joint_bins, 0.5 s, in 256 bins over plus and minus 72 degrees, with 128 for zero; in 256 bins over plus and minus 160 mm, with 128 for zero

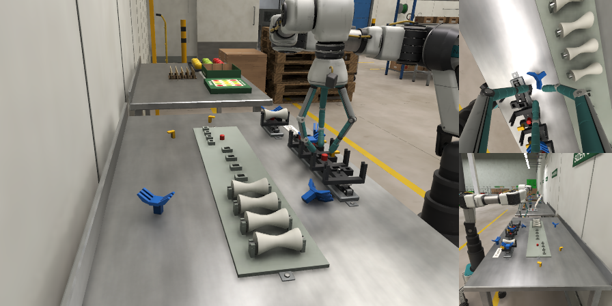R joints 99 33 -82 89 -85 101 -51, 540 -76 140, -4 1 -100, 31 -95 -2, 34, tips 0 -24 199, 20 12 199, -20 12 199. Torso joints 292. Base. Camera 1168 483 438, -51 -78 -37, -84 55 2

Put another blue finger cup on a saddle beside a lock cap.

118 123 125 113 131 128 114 128 128 111 128 142 136 128 113 137 128 128 128 128 128
